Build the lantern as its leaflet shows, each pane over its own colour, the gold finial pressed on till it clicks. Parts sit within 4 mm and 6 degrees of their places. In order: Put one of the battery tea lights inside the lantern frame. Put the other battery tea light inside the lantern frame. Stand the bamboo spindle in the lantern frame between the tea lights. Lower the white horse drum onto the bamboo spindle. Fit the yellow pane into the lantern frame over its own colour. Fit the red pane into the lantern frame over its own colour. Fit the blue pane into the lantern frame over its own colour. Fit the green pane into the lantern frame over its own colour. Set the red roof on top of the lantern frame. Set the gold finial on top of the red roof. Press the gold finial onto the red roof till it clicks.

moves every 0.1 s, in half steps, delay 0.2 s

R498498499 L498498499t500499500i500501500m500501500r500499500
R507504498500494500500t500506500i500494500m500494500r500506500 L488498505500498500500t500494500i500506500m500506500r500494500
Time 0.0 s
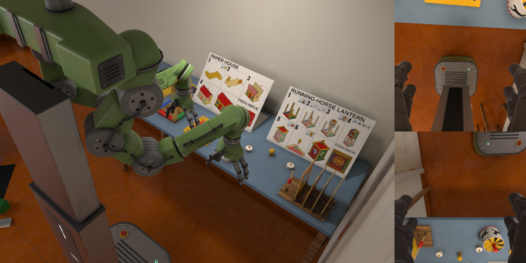C543 R536728443500600500421500562126t518426647i518574647m482574647r482426647e467689420 L492735519500600500579500438126t518574647i518426647m482426647r482574647e421687493

R521512494500486500500t500512500i500489500m500489500r500511500e515496505 L473496515500494500500t500488500i500512500m500512500r500488500
R543526488500472500500t500511500i500489500m500489500r500511500e531498509 L449494531500486500500t500489500i500512500m500512500r500488500
R568538483501458498500t500509499i500489499m500489499r500511499 L426490545500480500500t500491500i500511500m500511500r500489500
R583546481501452498500t500506500i500489500m500489500r500511500 L415490554500478500500t500494500i500511500m500511500r500489500
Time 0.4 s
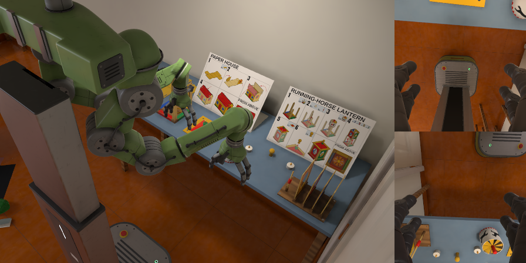C543 R542732441499600500415499552111t518437647i518564647m482564647r482436647e471689421 L486734523500600500582500443110t518563647i518437647m482437647r482563647e417688493

R590550479501448498500t500505500i500489500m500489500r500511500 L409488561500478500500t500495500i500511500m500511500r500489500
R590550479501446498500t500506500i500488500m500488500r500512500 L407490562499476502500t500495500i500511500m500511500r500489500
R585546479499448496500t500507500i500489500m500489500r500511500 L408490563501476502500t500493500i500511500m500511500r500489500
R570538481499456496500t500508500i500489500m500489500r500511500 L408488564501476502500t500492500i500511500m500511500r500489500
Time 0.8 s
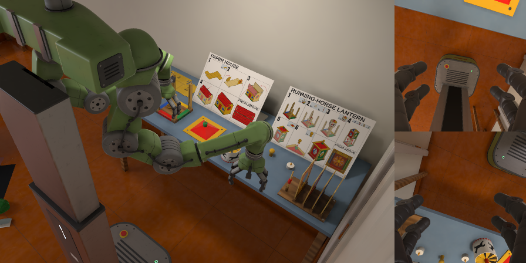C543 R559741438499600500402499521093t518443647i518552647m482552647r482448647e482690423 L470732534501600499590499456092t518557647i518448647m482448647r482552647e408688493

R548526487501470496500t500508500i500488500m500488500r500512500 L410488565499478502500t500491500i500512500m500512500r500488500
R525512493501482496500t500508500i500488500m500488500r500512500 L407490566499478502500t500491500i500512500m500512500r500488500
Rt500509500i500488500m500488500r500512500 L405490566502480501500t500491500i500512500m500512500r500488500
R498498499t500509500i500488500m500488500r500512500 L404490563502480501500t500492500i500505500m500505500r500495500
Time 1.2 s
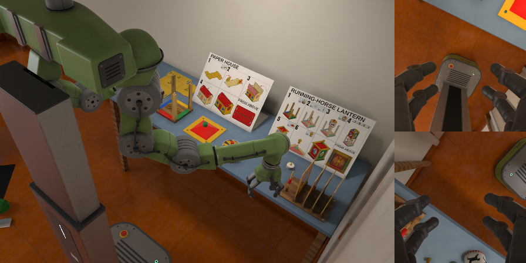C543 R573749434499600500400499492070t518453647i518539647m482539647r482461647e496689424 L450730548501600499596499472069t518547647i518461647m482461647r482539647e400687493

Rt500511500i500495500m500495500r500505500 L405490561501480502500t500490500i500505500m500505500r500495500
Rt500512500i500494500m500494500r500506500 L404492557501480502500t500488500
Rt500512500 L401492552501480502500t500497499i500508498m500508498r500492498
Rt500503499i500492498m500492498r500508498 L399490545499480502500t500489497i500520494m500520494r500480494
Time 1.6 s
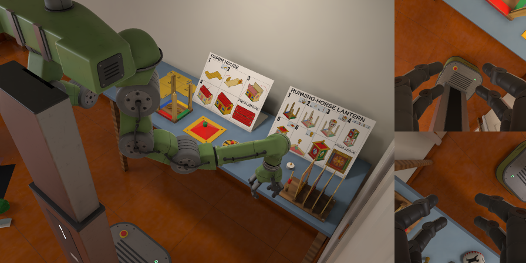C543 R573749434500600500400500491047t518465647i518528647m482528647r482472647e497690424 L430728562501600500599499487050t518535647i518470647m482470647r482530647e396686495

Rt500510497i500481494m500481494r500519494 L399490539499480502500t500499500i500501500m500501500r500499500
Rt500502500i500498500m500498500r500502500 L397490532502480501500t500491499i500506499m500506499r500494499
Rt500508498i500494498m500494498r500506498 L393490524502480501500t500501501i500490503m500490503r500510503
Rt500499502i500510503m500510503r500490503 L392490520501480502500
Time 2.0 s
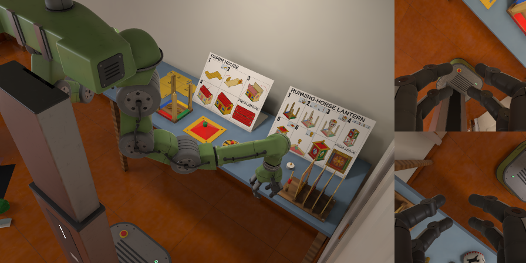C543 R573749434500600500400500491023t518476645i518515644m482515644r482485644e496690424 L408726571501600499600499503031t518527646i518480645m482480645r482520645e393684499

Rt500499501i500508502m500508502 L390488518501478502500
Rr500492502 L394488514499476502500
L396490513499478502500
L416490510499482502500
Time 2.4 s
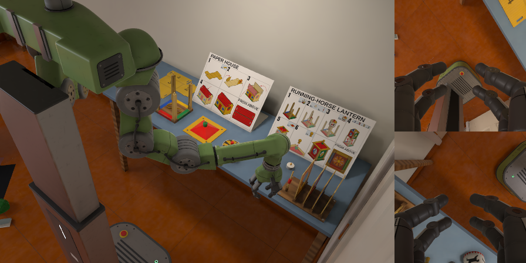C543 R573749434500600500400500491031t518476647i518523647m482523647r482477646e496690424 L382724576501600500598499522038t518527646i518473647m482473647r482527647e386681502

L441492508499486502500
L466496502502492501500
L487498500
hold
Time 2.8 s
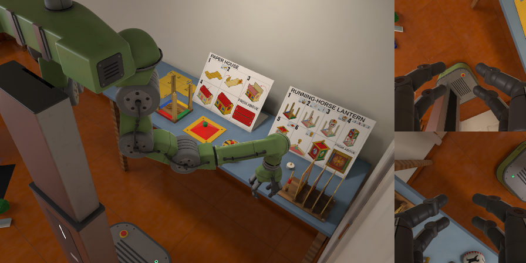C543 R573749435500600500400500491032t518476647i518524647m482524647r482476647e496690424 L368722578501600500595499532039t518528646i518473647m482473647r482527647e383680506

L501498498499500502500
hold
hold
hold
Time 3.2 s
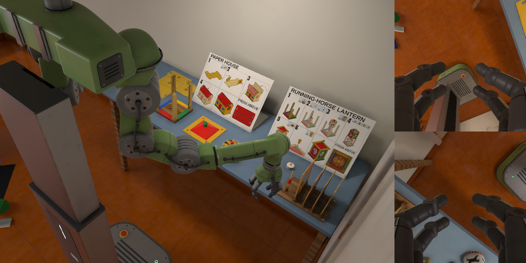C543 R573749434500600500400500491032t518476647i518524647m482524647r482476647e496690424 L368722578500600500595500532039t518528646i518473647m482473647r482527647e383680506

hold
R497498497 L497498497
hold
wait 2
B502500500
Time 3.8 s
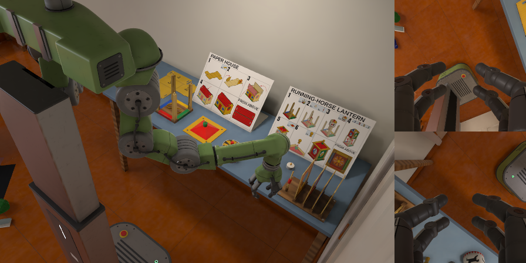C543 R573749434500600500400501491032t518476647i518524647m482524647r482476647e496690424 L367722578500600500595500532039t518528646i518473647m482473647r482527647e383680506

B508501500
L500500500 B516503500
B524505500
B532506500
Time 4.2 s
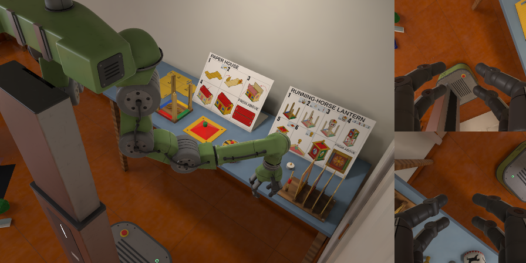C543 R574749436501600501400501491032t518476647i518524647m482524647r482476647e498690427 L369721580500600500595500532039t518528646i518473647m482473647r482527647e384680509

B539507500
B544508500
B548509500
B551510500
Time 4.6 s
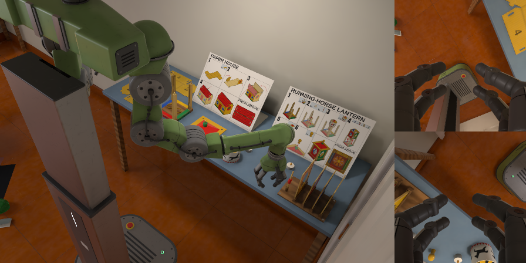C543 R581749449501600500400501491032t518476647i518524647m482524647r482476647e503690437 L375722593500600500595500532039t518528646i518473647m482473647r482527647e390680519

B554510499
B555510499
B555510500
B553510500
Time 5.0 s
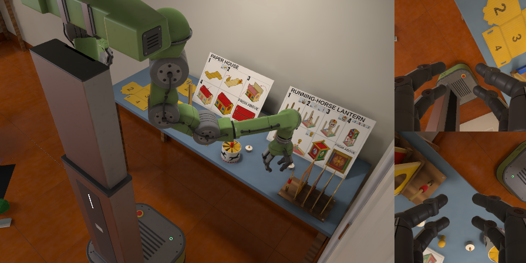C543 R592749470500600500400500491032t518476647i518524647m482524647r482476647e514690457 L387722614500600500595500532039t518528646i518473647m482473647r482527647e400680539

B551509500
B547508500
B542508500
B536507500
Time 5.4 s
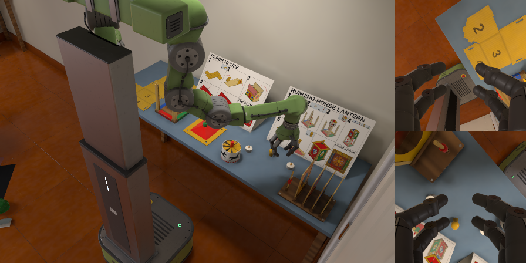C543 R603749492500600500400500491032t518476647i518524647m482524647r482476647e525690478 L398722636500600500595500532039t518528646i518473647m482473647r482527647e412680561

R497498495500500500500 B530506500
B523504500
B515503500
B507501500
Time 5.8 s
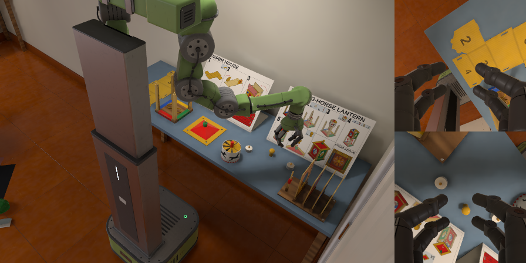C543 R610749505500600500400500491032t518476647i518524647m482524647r482476647e533690493 L405722650500600500595500532039t518528646i518473647m482473647r482527647e419680575

hold
hold
hold
hold
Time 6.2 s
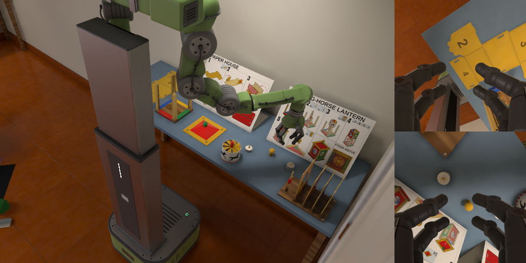C543 R611749507500600500400500491032t518476647i518524647m482524647r482476647e535690497 L406722652500600500595500532039t518528646i518473647m482473647r482527647e421680579

hold
hold
hold
hold
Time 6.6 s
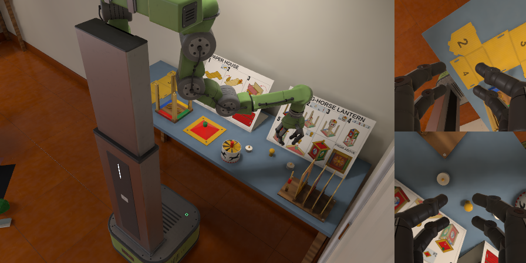C543 R611749507500600500400500491032t518476647i518524647m482524647r482476647e535690497 L406722652500600500595500532039t518528646i518473647m482473647r482527647e421680579

hold
R508502494
R523514492
R539532489
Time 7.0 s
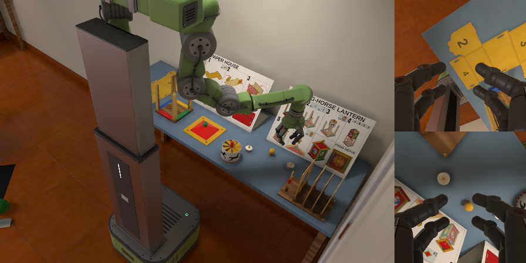C543 R612749507500600500400500491032t518476647i518524647m482524647r482476647e535690497 L406722652500600500595500532039t518528646i518473647m482473647r482527647e421680579

R548552485
R541564487
R528566490
R515554492
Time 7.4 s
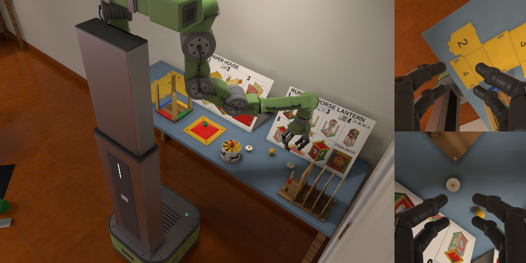C543 R621758505500600500400500491032t518476647i518524647m482524647r482476647e543689497 L406722652500600500595500532039t518528646i518473647m482473647r482527647e421680579

R503534497
R498516499
R498504499
hold
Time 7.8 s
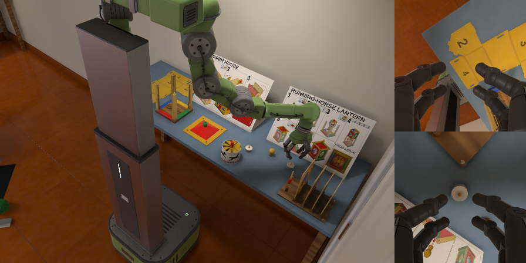C543 R624769504500600500400500491032t518476647i518524647m482524647r482476647e548690497 L406722652500600500595500532039t518528646i518473647m482473647r482527647e421680579

hold
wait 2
R498500499
R498502499
hold
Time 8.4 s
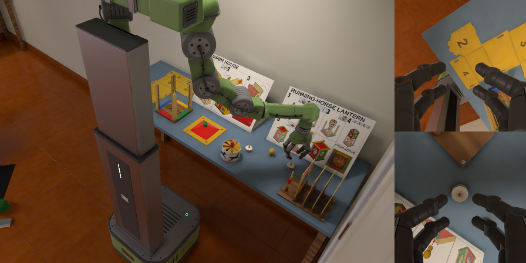C543 R624769504500600500400500491032t518476647i518524647m482524647r482476647e548690497 L406722652500600500595500532039t518528646i518473647m482473647r482527647e421680579

hold
R501512498
R501528498
R498546499
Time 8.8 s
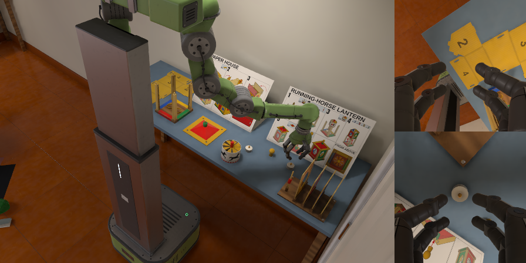C543 R624770504500600500400500491032t518476647i518524647m482524647r482476647e549690497 L406722652500600500595500532039t518528646i518473647m482473647r482527647e421680579

R498558499
R500556500
R500546500t500503500i500497500m500497500r500503500
R498532499t500505500i500495500m500495500r500505500
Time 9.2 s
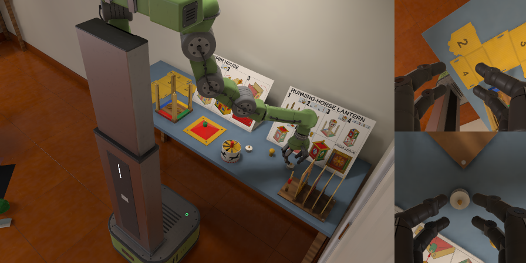C543 R624781504500600500400500491032t518476647i518524647m482524647r482476647e553690497 L406722652500600500595500532039t518528646i518473647m482473647r482527647e421680579

R498520499t500505500i500495500m500495500
R498508499t500505500i500495500m500495500r500505500
R496502499t500505500i500495500m500495500r500505500
Rt500505500i500495500m500495500r500505500
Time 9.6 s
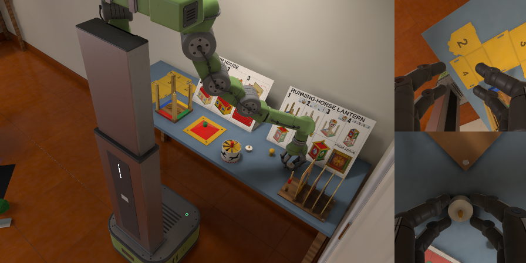C543 R624788504500600500400500491023t518481647i518520647m482520647r482480647e556689498 L406722652500600500595500532039t518528646i518473647m482473647r482527647e421680579

Rt500505500i500495500m500495500r500505500
Rt500499500i500499500m500499500r500502500
R500496500t500504498i500493497m500493497r500506497
R500486500t500508496i500487494m500487494r500512495
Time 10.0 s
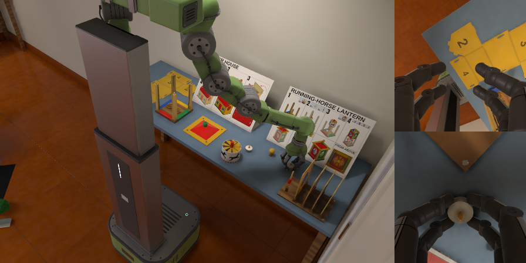C543 R624788504500600500400500491015t518485647i518516647m482517647r482484647e555689498 L406722652500600500595500532039t518528646i518473647m482473647r482527647e421680579

R498474499t500512495i500483493m500482493r500517493
R497458497m500484494
R499444498i500487495m500487495r500514494
R498448499
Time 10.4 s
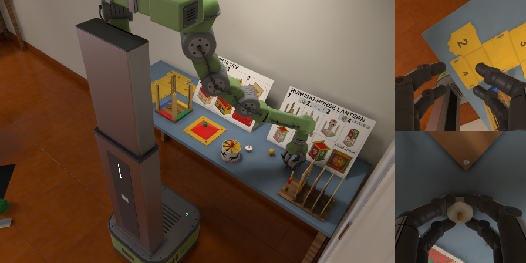C543 R624785504500600500400500491010t519487646i518513645m482513645r482486646e554690497 L406722652500600500595500532039t518528646i518473647m482473647r482527647e421680579

R498462499
R498478499i500486494
hold
hold
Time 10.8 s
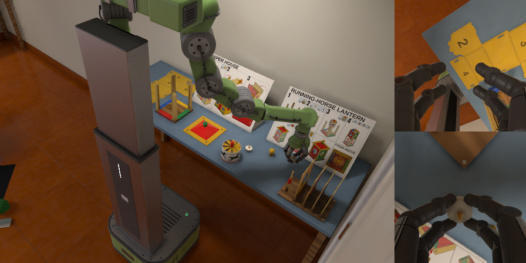C543 R624774504501600500400501491009t520488645i518513646m482512645r482487645e550690497 L406722652500600500595500532039t518528646i518473647m482473647r482527647e421680579

hold
R485494508500502500500
R467490521500506500500
R443484537500510500500
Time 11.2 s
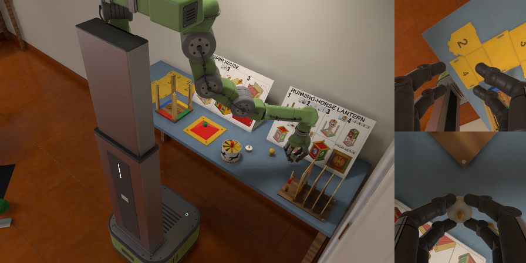C543 R624774504500600500400500491009t520488645i518513646m482512645r482487645e550690497 L406722652500600500595500532039t518528646i518473647m482473647r482527647e421680579

R426476551500512500500
R416474559500512500500
R413474562502514501500
R413474562502516501500
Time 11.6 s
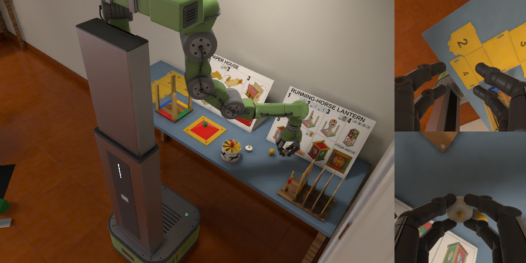C543 R611770514501600500400501499009t520488645i518513646m482512645r482487645e533696499 L406722652500600500595500532039t518528646i518473647m482473647r482527647e421680579

R413476562501514502500
R414476564501514502500
R416476567501514502500i501486494m501489495r501514494
R416476567499514502500
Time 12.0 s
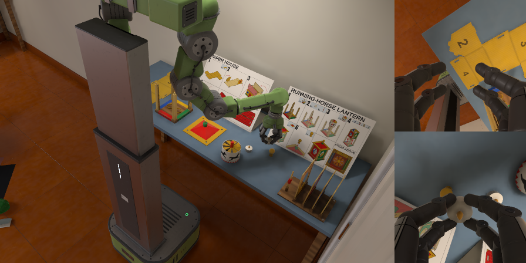C543 R594765526501600500400501508009t520488645i518513646m482512645r482487645e521698499 L406722652500600500595500532039t518528646i518473647m482473647r482527647e421680579

R414476566501514502500t498509496i501486494m501489495r501514494
R416476567502514501500i501486494m501489495r501514494
R416476567502514501500i501486494m501489495r501514494
R416476567501514502500i501486494m501488495r501514494
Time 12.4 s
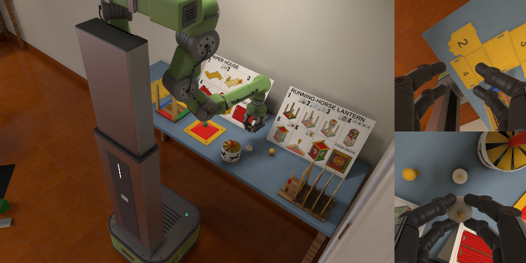C543 R573759542501600500402501520009t520488645i518513646m482512645r482487645e509698497 L406722652500600500595500532039t518528646i518473647m482473647r482527647e421680579

R416478567501514502500i502486494m502488495r501514494
R416478565501512502500i502486494m502488495r502514494
R413478562501512502500i502486494m502488495r502514494
R410476559501514502500i502486494m502488495r502514494
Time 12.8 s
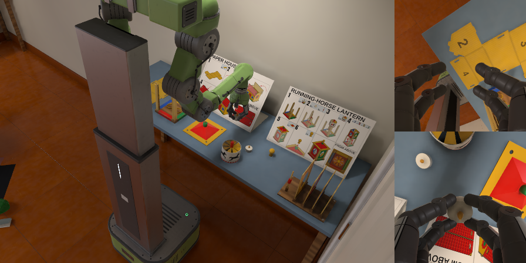C543 R554754557501600500405501531009t519488645i518513646m482512645r482487645e507698497 L406722652500600500595500532039t518528646i518473647m482473647r482527647e421680579

R407476554501512502500i502486494m502488495r502514494
R406476551502512501500i502486494m502488495r502514494e497492516
R403476546502514501500i502486494m502488495r502514494
R401476544501514502500i502486494m502488495r502514494
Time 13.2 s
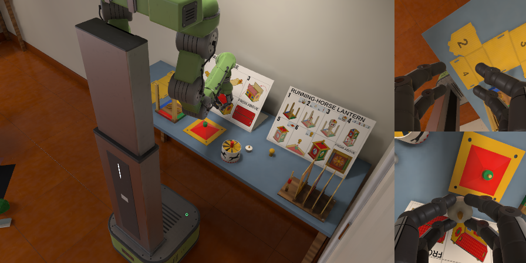C543 R537749568501600499408501538009t519488645i518513646m482512645r482487645e507698498 L406722652500600500595500532039t518528646i518473647m482473647r482527647e421680579

R403476544501514502500i502486494m502488495r502514494
R401476544501514502500i502486494m502488495r502514494
R401474544501514502500i502486494m502488495r502514494
R403474544501514502500i502486494m502488495r502514494
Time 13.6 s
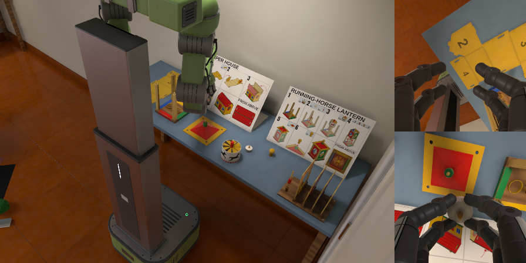C543 R516744579502600500412502548009t519488645i518513646m482512645r482487645e506696504 L406722652500600500595500532039t518528646i518473647m482473647r482527647e421680579

R403474546501514502500i502486494m502488495r502514494
R406474543499514502500i502486494m502488495r502514494
R413474539499514502500i502486494m502488495r502514494
R435480531501510502500i502486494m502488495r502514494
